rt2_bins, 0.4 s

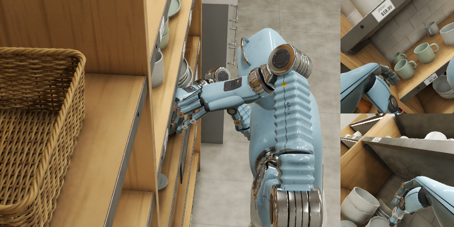R 391 -191 153, 37 43 -82, 59 58 57, 27, tips 16 67 127, 25 110 127, 6 111 127, -11 111 122, -27 114 106. L 230 183 485, 0 0 -100, -100 0 0, 108, tips 16 -23 126, 25 -155 127, 7 -155 127, -11 -156 122, -28 -156 103. Camera 171 1166 1325, 12 -76 -63, -99 -13 -3

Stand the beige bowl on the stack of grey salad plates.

0 189 173 119 120 134 112 190 128 128 128 128 128 128 128 128 128 128 128 128 128 128 128 128 128 128 128 128 128 0 128 128 128 128 128 128 128 128 128 128 128 128 128 128 128
